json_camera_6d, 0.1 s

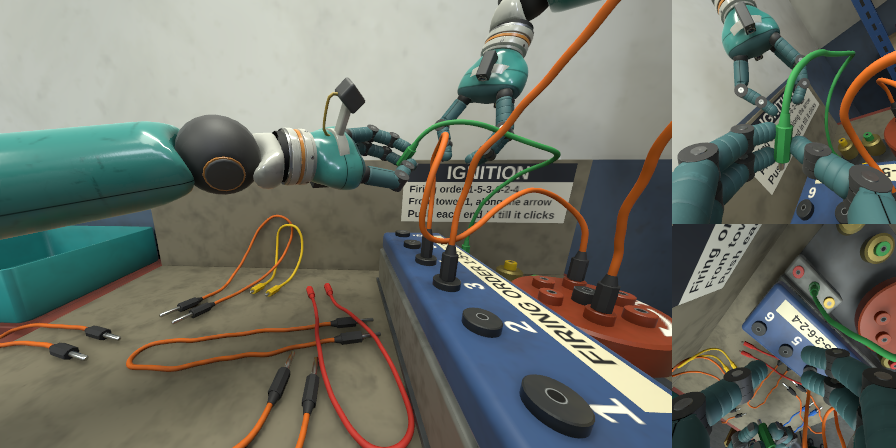R 208 -116 374, -29 93 23, 65 36 -67, 27, tips 0 -22 145, 12 22 146, -12 21 147. L 96 -93 322, 88 -12 47, 38 77 -51, 9, tips 0 13 145, 12 -13 146, -12 -13 147. Base. Head -4 13. Camera 1074, 0 -97 -23
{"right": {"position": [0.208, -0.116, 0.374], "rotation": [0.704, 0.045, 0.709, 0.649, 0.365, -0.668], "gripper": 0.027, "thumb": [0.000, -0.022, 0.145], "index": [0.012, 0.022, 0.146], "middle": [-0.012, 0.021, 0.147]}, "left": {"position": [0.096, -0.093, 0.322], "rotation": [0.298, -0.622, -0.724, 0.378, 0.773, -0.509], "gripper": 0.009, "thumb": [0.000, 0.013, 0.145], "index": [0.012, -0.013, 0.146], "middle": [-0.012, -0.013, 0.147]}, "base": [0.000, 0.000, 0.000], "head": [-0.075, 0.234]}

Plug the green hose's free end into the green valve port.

{"right": {"position": [0.178, -0.136, 0.360], "rotation": [0.474, -0.116, 0.873, 0.833, 0.379, -0.402], "gripper": 0.027, "thumb": [0.000, -0.022, 0.145], "index": [0.012, 0.022, 0.146], "middle": [-0.012, 0.021, 0.147]}, "left": {"position": [0.096, -0.093, 0.323], "rotation": [0.298, -0.622, -0.724, 0.378, 0.773, -0.509], "gripper": 0.000, "thumb": [0.000, 0.002, 0.140], "index": [0.012, -0.003, 0.142], "middle": [-0.012, -0.005, 0.144]}, "base": [0.000, 0.000, 0.000], "head": [-0.075, 0.234]}
